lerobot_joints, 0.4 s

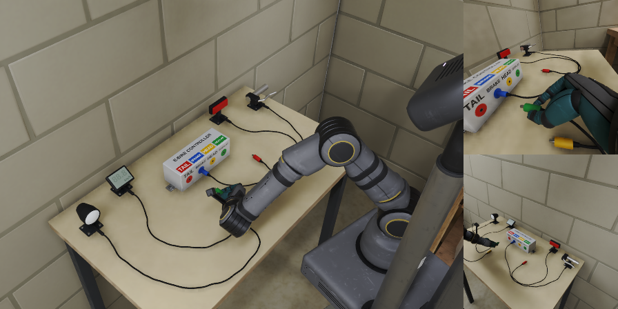R joints -38 36 19 108 101 -75 25, 455 243 59, 77 12 -62, 16 -99 0, 3, tips 13 27 104, 14 48 106, 5 37 54. Torso joints 525. Base. Camera -270 753 1067, 58 -43 -69, -59 -81 1
{"j1.pos": -38.4, "j2.pos": 36.4, "j3.pos": 19.3, "j4.pos": 107.6, "j5.pos": 100.8, "j6.pos": -74.8, "j7.pos": 25.2, "grip.pos": 4, "thumb_x.pos": 13.3, "thumb_y.pos": 26.6, "thumb_z.pos": 104.1, "index_x.pos": 13.5, "index_y.pos": 47.7, "index_z.pos": 105.8, "middle_x.pos": 5.4, "middle_y.pos": 37.3, "middle_z.pos": 54.1, "t1.pos": 524.5, "forward.pos": 0.0, "left.pos": 0.0, "turn_left.pos": 0.0}

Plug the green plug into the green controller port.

{"j1.pos": -27.0, "j2.pos": 29.0, "j3.pos": 12.2, "j4.pos": 118.9, "j5.pos": 88.1, "j6.pos": -59.6, "j7.pos": 26.1, "grip.pos": 0, "thumb_x.pos": 14.2, "thumb_y.pos": 34.6, "thumb_z.pos": 101.8, "index_x.pos": 14.5, "index_y.pos": 38.8, "index_z.pos": 102.8, "middle_x.pos": 5.4, "middle_y.pos": 37.3, "middle_z.pos": 53.1, "t1.pos": 524.5, "forward.pos": -0.1, "left.pos": 0.0, "turn_left.pos": 0.0}
